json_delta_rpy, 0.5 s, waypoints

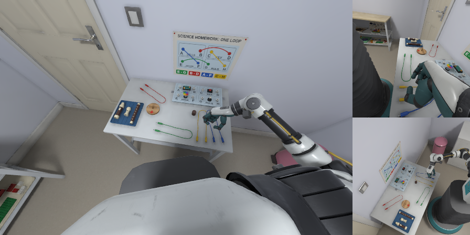R 318 -238 147, -35 33 -88, 65 76 2, 12, tips 17 28 106, 18 66 107, 6 44 74, -10 40 66, -21 39 60. Base. Head -9 57. Camera 80 -16 698, 50 -8 -86, -16 -99 0

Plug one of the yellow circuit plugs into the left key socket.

{"arm": {"position": {"x": -11.5, "y": 3.9, "z": 2.0}, "rotation": {"roll": 1.1, "pitch": 3.4, "yaw": 0.5}, "thumb": {"thumb_x": 0.0, "thumb_y": -0.1, "thumb_z": 0.0}, "index": {"index_x": 0.0, "index_y": 0.0, "index_z": -0.1}, "middle": {"middle_x": -0.1, "middle_y": 0.1, "middle_z": -0.7}, "ring": {"ring_x": -0.1, "ring_y": 0.3, "ring_z": 0.0}, "little": {"little_x": 0.3, "little_y": -0.2, "little_z": 0.5}}}
